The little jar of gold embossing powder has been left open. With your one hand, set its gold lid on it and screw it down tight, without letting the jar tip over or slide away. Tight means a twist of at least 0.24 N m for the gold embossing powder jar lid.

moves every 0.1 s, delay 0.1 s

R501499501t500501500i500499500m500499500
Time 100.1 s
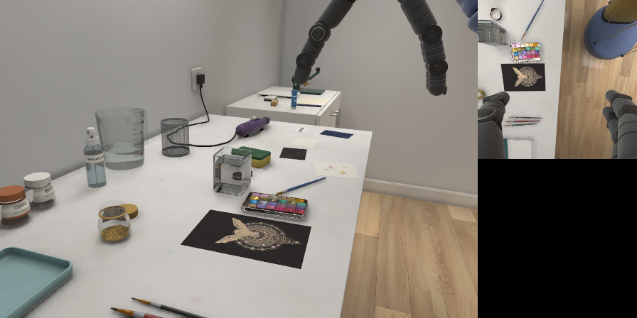C520 R545517379500600500593501463152t500408677i515590678m485590678e570415486

R498501501500499500500t500509500i500491500m500491500
R493504502500497500500t500512500i500488500m500488500
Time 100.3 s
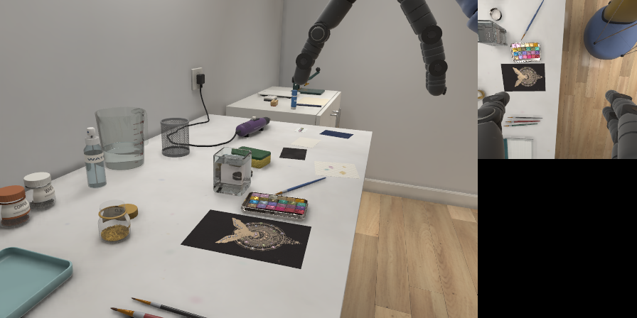C520 R545518379500600500593500464152t500409677i515589678m485589678e570415486

R486508504500494500500t500511499i500489499m500489499
R480511506500492500500t500508499i500490499m500490499
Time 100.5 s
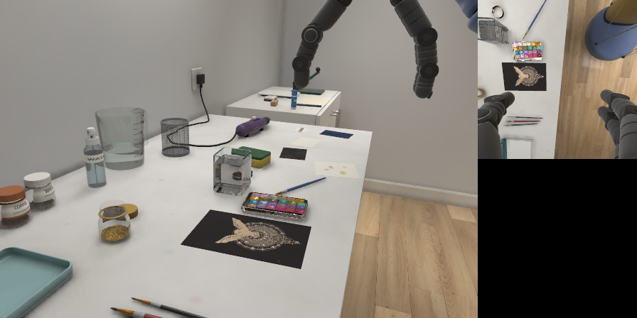C520 R542520380500600500595500468136t500420677i515578678m485578678e568416486

R476512507500492501500t500506500i500489500m500489500
R474512508500492501500t500506500i500488500m500488500
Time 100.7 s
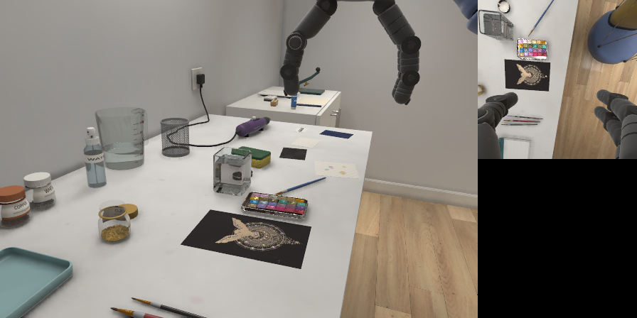C520 R538522381500600500596500473128t500423676i515573678m485573678e568417486

R474511508500491501500t500506500i500488500m500488500
R474510507500491501500t500507500i500488500m500488500
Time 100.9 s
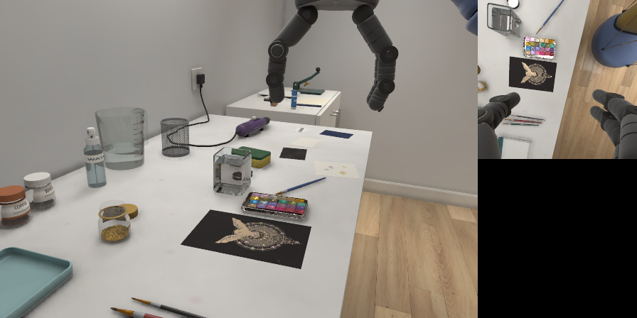C520 R532525383500600500598500479116t500427677i515566678m485566678e566418486

R474509507500492501500t500508500i500488500m500488500
R473509507500492501500t500509500i500488500m500488500
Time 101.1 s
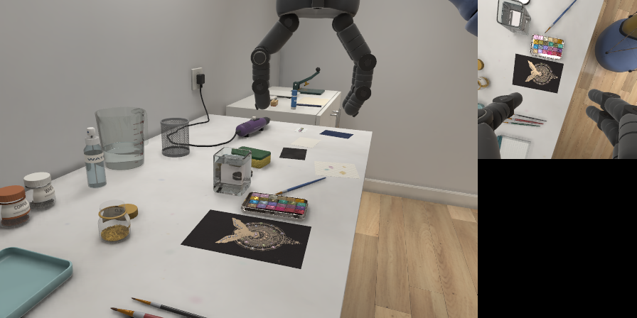C520 R526528384500600500599500485105t500431677i515559678m485559678e565419486

R473508508500492501500t500509500i500488500m500488500
R474507508500492501500t500509500i500488500m500488500
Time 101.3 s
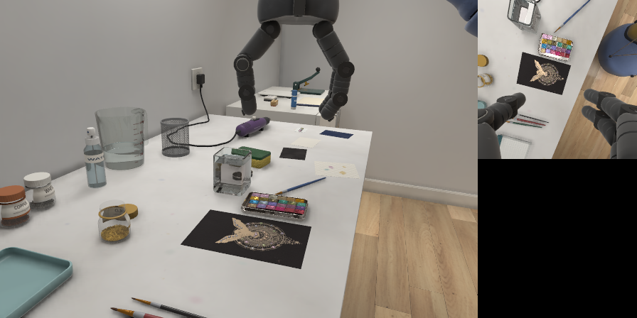C520 R519530386500600500600500492092t500437677i515551678m485551678e563420485

R473507508499492501500t500509500i500489500m500489500
R473507508499491501500t500510500i500495500m500495500
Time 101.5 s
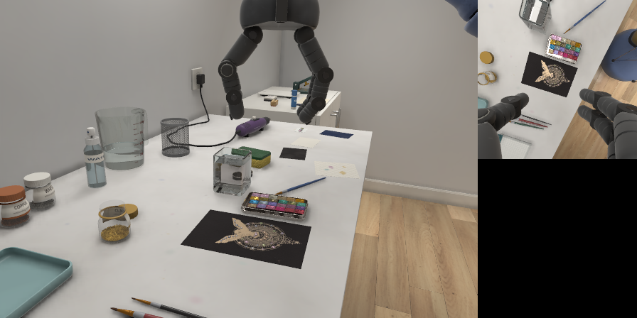C520 R513532388500600500600500498079t500442677i515544678m485544678e562421485

R473507508500491501500t500510500i500496500m500496500
R473507508500492501500t500512500e494501491
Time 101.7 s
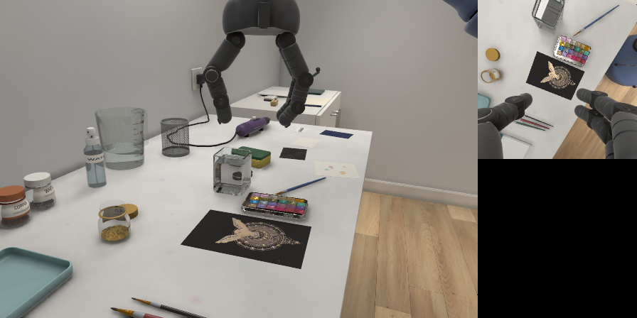C520 R507534389500600499600500505070t500448677i515541678m485541678e561422485

R473507507500492501500t500502500i500497500m500497500
R473506508500492501500t500510498i500490498m500490498
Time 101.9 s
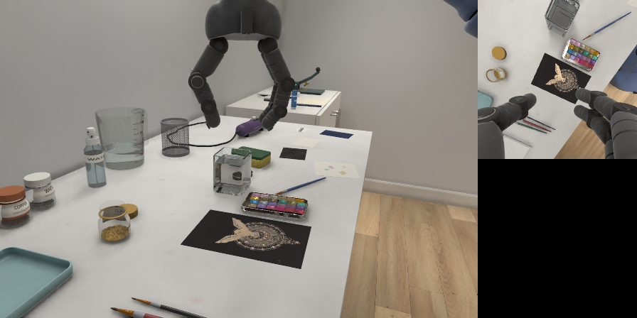C520 R501536391501600500599499511062t500455677i515539678m485539678e560422483

R473506508500491501500t500502500i500499500m500499500
R472506508500491501500t500511498i500495499m500495499
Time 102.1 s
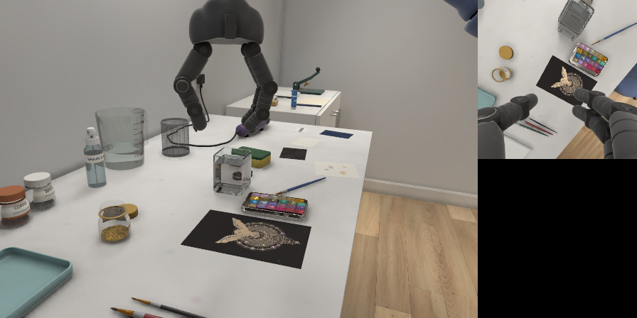C520 R495537393501600500599499517054t500458676i515534677m485534677e559422481

R472506507500492501500t500501501i500505501m500505501
R473506508500492501500
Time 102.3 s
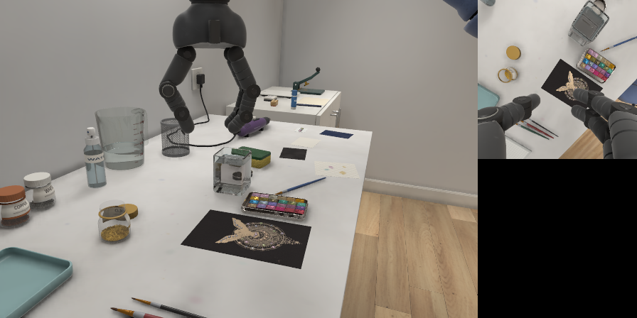C520 R488539394501600500597499524049t500462676i515534677m485534677e557423479

R473506508500492502500t500497501
R473506508500492502500
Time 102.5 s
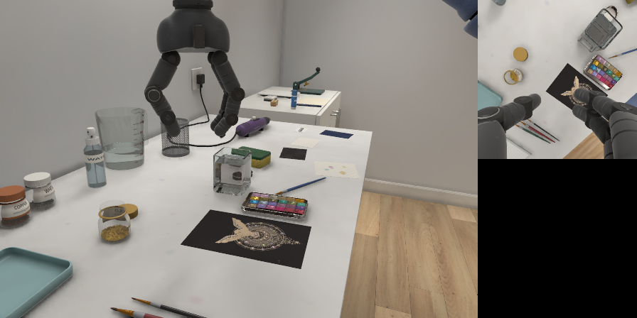C520 R482541396501600500595499530054t500461677i515538678m485538678e555423476

R473506508500491501500
R473507507499491501500
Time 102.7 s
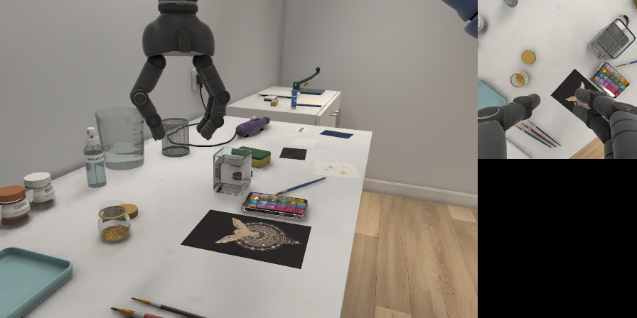C520 R476543398500600500593500536056t500460677i515538678m485538678e554424474

R473508507499492501500
R473508508500492501500
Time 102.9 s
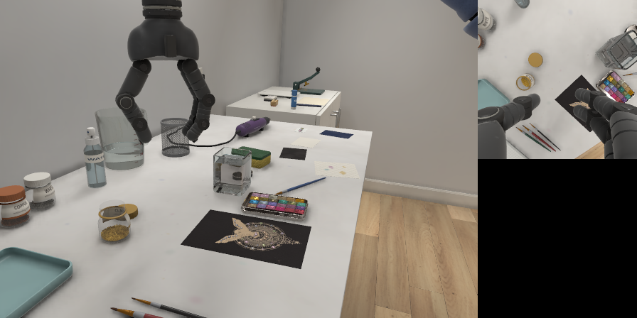C520 R470545399500600499591500542056t500460677i515539678m485539678e552425472

R473508508500492501500
R474509507500492501500
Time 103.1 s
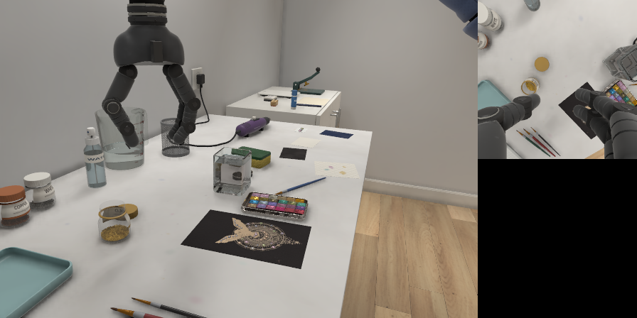C520 R463547401500600500588500548056t500460677i515539678m485539678e549426469

R475511507500491501500
R475513507500491501500
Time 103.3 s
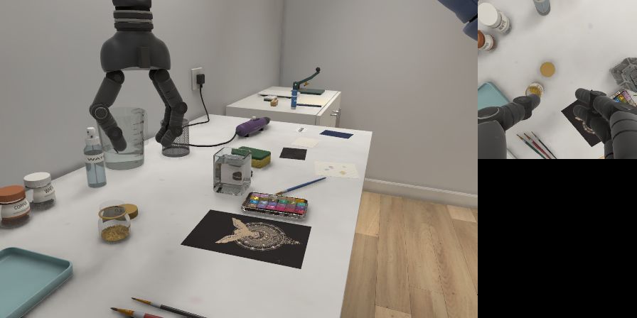C520 R458549403500600500585500553056t500460677i515539678m485539678e547428466

R479513507500492501500
R484512505500492501500
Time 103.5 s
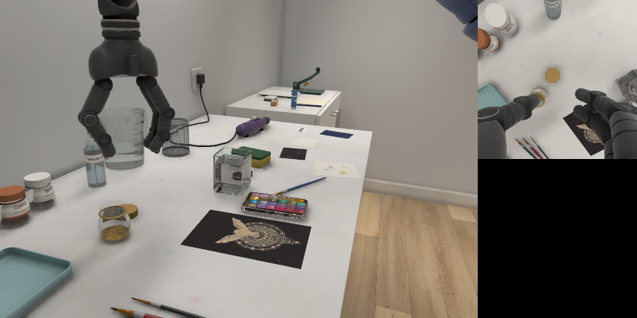C520 R452553404500600500581500559056t500460677i515539678m485539678e544429463

R490509503500493501500
R495507502500495501500
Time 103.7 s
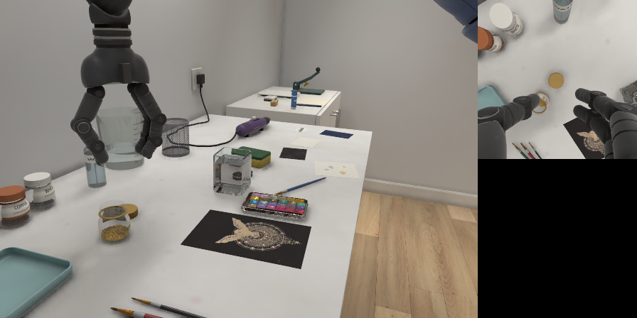C520 R449556405500600500577500564056t500460677i515539678m485539678e542431461

R498504501500497501500
hold
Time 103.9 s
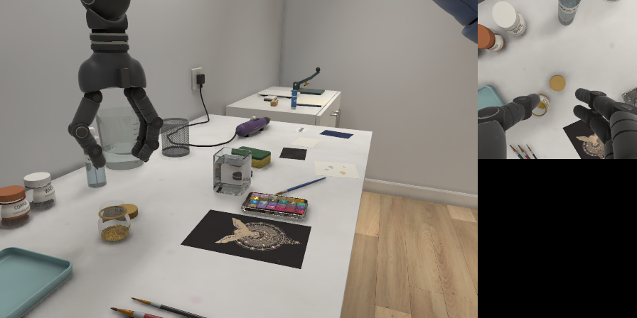C520 R448558405500600500575500566056t500460677i515539678m485539678e542432460

hold
hold
hold
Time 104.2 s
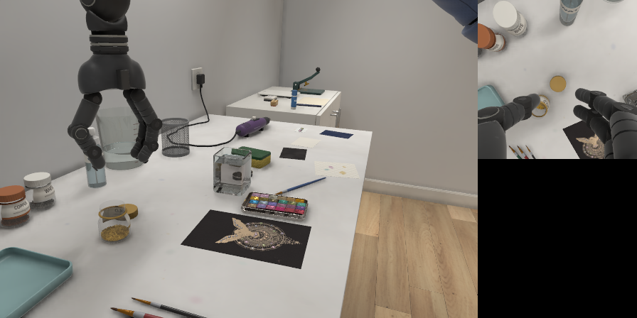C520 R447558405500600500575500566056t500460677i515539678m485539678e541432459

R502498501
R503497501
R503496501
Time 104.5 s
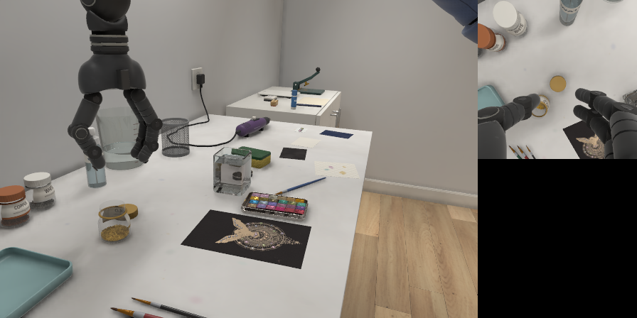C520 R448558405500600500575500566056t500460677i515539678m485539678e541432460

hold
hold
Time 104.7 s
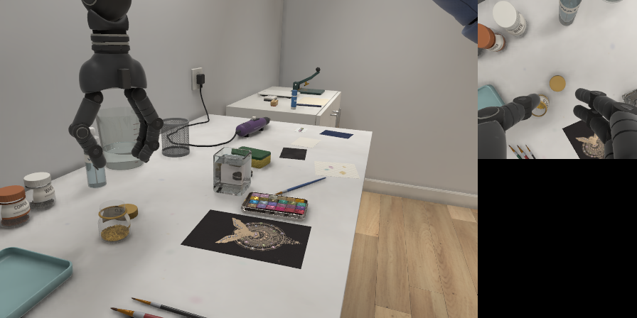C520 R448557406500600500575500566056t500460677i515539678m485539678e542432460

hold
R500513501t500502500i500498500m500498500
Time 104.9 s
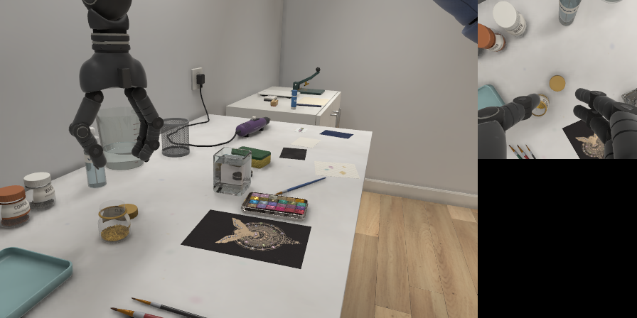C520 R448557406500600500575500566056t500460677i515539678m485539678e542432460

R498529501t500506499i500495499m500495499
R498542501t500503500i500498500m500498500
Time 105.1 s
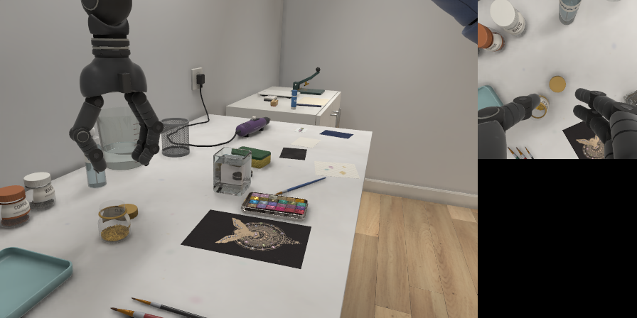C520 R448561406500600500575500566054t500461677i515538678m485538678e541433460

R499544500t500507499i500495499m500495499
R501538501t500498500i500501500m500501500
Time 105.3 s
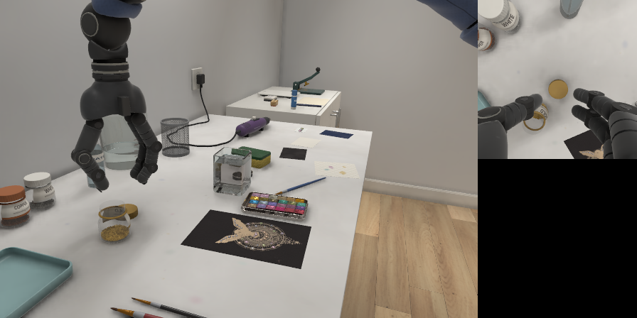C520 R447571406500600500575500566049t500464676i515536678m485536678e538438460

R502528501
R502515500
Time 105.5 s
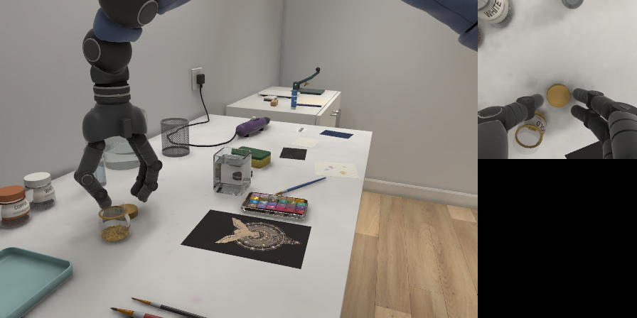C520 R447579406500600500575500566047t500465676i515535677m485535677e535443461

R501507500
hold
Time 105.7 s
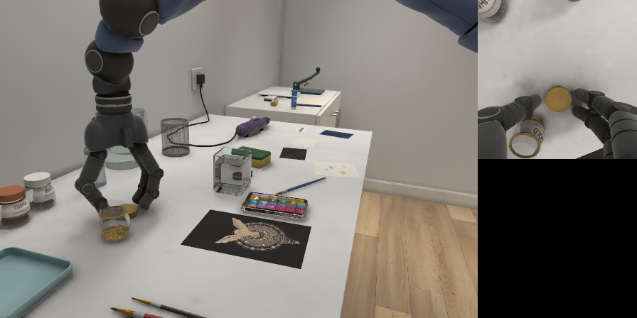C520 R447583406500600500575500566051t500462676i515536678m485536678e533446461

hold
hold
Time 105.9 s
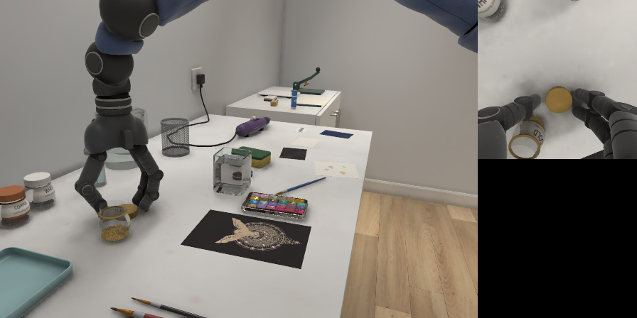C520 R447583406500600500575500566051t500462676i515536678m485536678e533446461

R502499501
R502502500
R502503500
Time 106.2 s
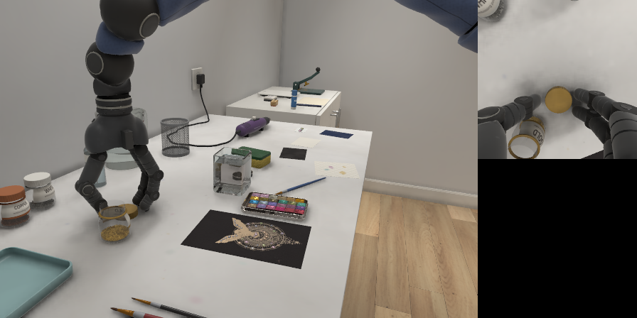C520 R447583406500600500575500566051t500462676i515536678m485536678e533446461

hold
Rt500504501i500496501m500496501
